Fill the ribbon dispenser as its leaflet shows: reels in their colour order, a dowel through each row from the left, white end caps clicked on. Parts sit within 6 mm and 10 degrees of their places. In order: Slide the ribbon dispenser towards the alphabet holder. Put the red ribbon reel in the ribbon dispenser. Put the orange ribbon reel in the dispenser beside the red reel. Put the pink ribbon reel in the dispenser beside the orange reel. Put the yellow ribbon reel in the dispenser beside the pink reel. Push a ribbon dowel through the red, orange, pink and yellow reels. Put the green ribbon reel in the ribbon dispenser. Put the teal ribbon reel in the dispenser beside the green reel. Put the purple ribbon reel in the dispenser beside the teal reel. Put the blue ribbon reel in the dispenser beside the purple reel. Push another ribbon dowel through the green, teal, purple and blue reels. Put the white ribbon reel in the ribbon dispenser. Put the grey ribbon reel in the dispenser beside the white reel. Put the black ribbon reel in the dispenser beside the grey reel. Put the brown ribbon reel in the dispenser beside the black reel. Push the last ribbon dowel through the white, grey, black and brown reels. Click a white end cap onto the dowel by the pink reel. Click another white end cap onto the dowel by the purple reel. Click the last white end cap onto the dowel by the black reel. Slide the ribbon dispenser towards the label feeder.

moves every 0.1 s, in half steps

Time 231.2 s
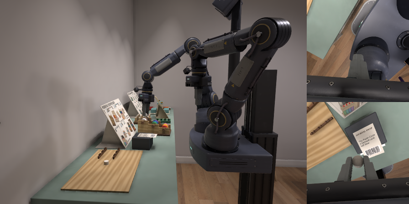C507 R487559552493599490551513585023e556456554 L550532479500600500591500542000e589467412

B500499500
B500491501
B500476502
B500462502
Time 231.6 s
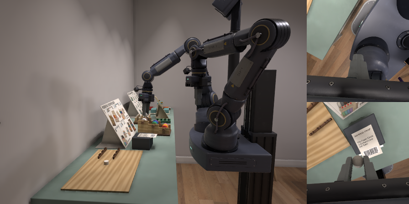C507 R487558555493599490551512585023e556456559 L551532483500600500591500542000e590467417

R502500510 B501453502
B501452503
L502500496 B501457503
B500471501
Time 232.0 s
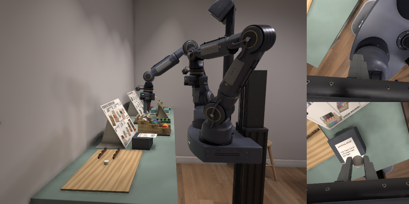C507 R488559576493599489551513585023e557456578 L552532504500600500590500543000e592467436

B500487500
hold
hold
hold
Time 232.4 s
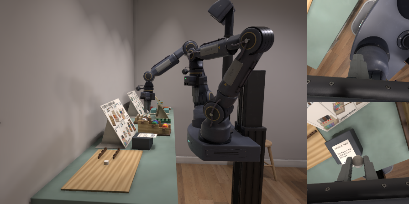C507 R489558578493599490550513585023e557456581 L553532506500600500590500543000e593467440

hold
hold
hold
hold
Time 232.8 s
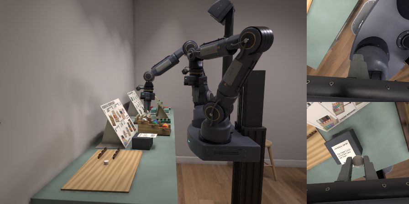C507 R489559578493599489550513585023e558456582 L553532507500600500590500543000e592467440

R505502513499506497500 L494508513499502502500
R508504532497512492500 L484516530498506504500
R513508554493522486500 L473528551497510507500
R518512573490530483500 L461538568495512511500
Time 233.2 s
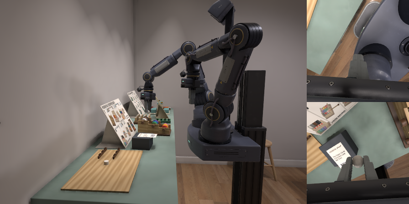C507 R491560587499599486562512578023e555457584 L548537514496600498593504538000e585462445

R522516593487536479500 L453546582494514513500
R525518607484542477500 L446552592495518515500
R526520614480546476500 L444554596497518516500
R527518617477546477500 L446554596497518516500
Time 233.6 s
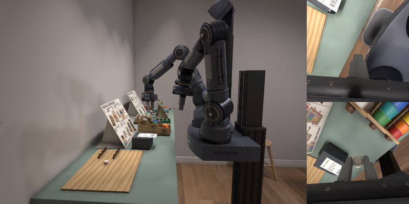C507 R496564610509595471585508553023e547461593 L536548534485599495595515526000e562455465

R529518613476544481500e440542556 L446554596497518516500
R529518611475544482500 L444554596499518517500
R527518611474544484500 L445554594499518517500
R526518610473544488500 L445552594500518515500
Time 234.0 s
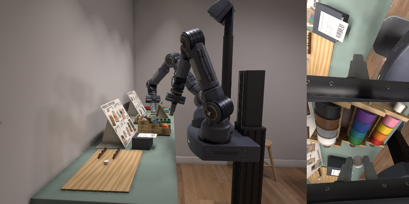C507 R502568635507586450598503521023e535471608 L525560555474596496596527512000e545458491

R526522608471544491500 L443554595501518518500
R526528604472542494500 L443554595501518518500
R521542590475538498500 L444552596501518518500
R514558572478530499500 L443552593502518516500
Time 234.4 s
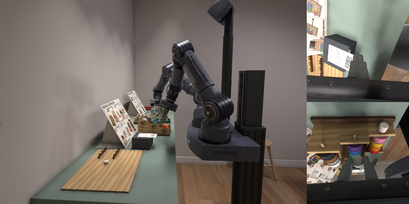C507 R506576656493574433600501491023e530489629 L513572577462593500593538499000e537467513

R506572542487518499500e486582557 L446550588502518516500
R499578517494510499500e482572536 L448550587502516514500
R496564500 L454550585502514514500
R498542495 L459548578503512512500
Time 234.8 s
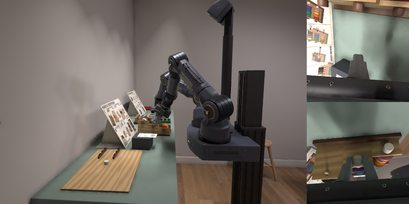C507 R506591660489570430599500484023e527503639 L502584596454589505588546489000e534480531

R500520496 L468546573502510510500
L473542565503508508500
L483532549
L492524534
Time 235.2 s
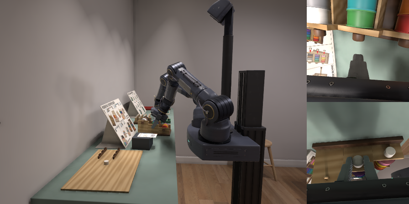C507 R506593660489571430599500484023e527505639 L497593609451587508586550486000e533492542

L497510516
hold
hold
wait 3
R502498496 L502498496
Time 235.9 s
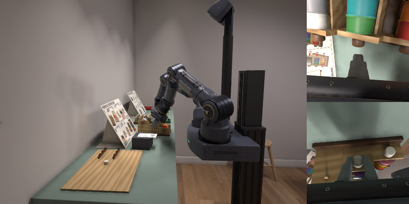C507 R506593660489571430599500484023e527505639 L497594610451587508585550486000e533495544

L500498496
R502498496 L500498496
hold
hold
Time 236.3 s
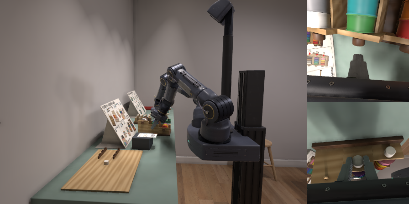C507 R506593660489571430599500484023e527505639 L497594610451587508585550486000e533494544

R500498489500502500500 L504498506
R498498479 L505498513
R498496479 L506498516
R499496482 L506500516
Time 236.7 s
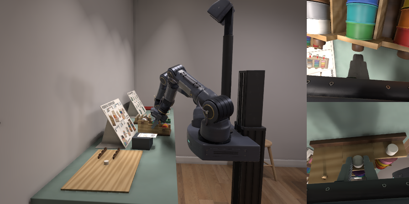C507 R505593656488571430599500483023e526503637 L498594613451587508586550486000e534496545

R501498483 L504500515499500502500
R498498484 L504498515
R498498484 L504498511
R500498485 L503498508
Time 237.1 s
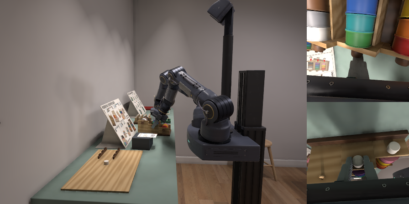C507 R505593654488571431599500483023e526501636 L498594615450586507585550486000e535498547

R499498482 L504498511
R497498477 L504498515
R497498477
R497500477 L506498516
